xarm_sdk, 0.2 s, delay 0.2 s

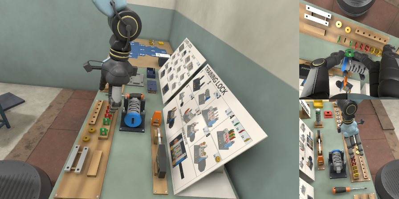R 650 -38 128, -12 3 -99, -9 100 4, 24, tips 0 -25 175, 30 106 172, 0 22 178, -30 99 175. Camera 637 -550 487, 24 80 -54, 97 -21 12
arm.set_servo_cartesian([650.2, -38.1, 127.7, 177.9, -6.5, -174.8])
arm.set_gripper_position(134)
arm.move_thumb(0.0, -24.9, 175.4)
arm.move_index(30.3, 106.0, 171.6)
arm.move_middle(0.0, 22.3, 177.8)
arm.move_ring(-30.3, 98.7, 175.0)

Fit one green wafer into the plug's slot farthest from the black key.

arm.set_servo_cartesian([684.7, -12.4, 130.8, 177.9, -10.2, -214.5])
arm.set_gripper_position(52)
arm.move_thumb(0.0, -13.5, 171.7)
arm.move_index(30.3, 107.6, 170.6)
arm.move_middle(0.0, 4.4, 171.3)
arm.move_ring(-30.3, 98.1, 175.3)
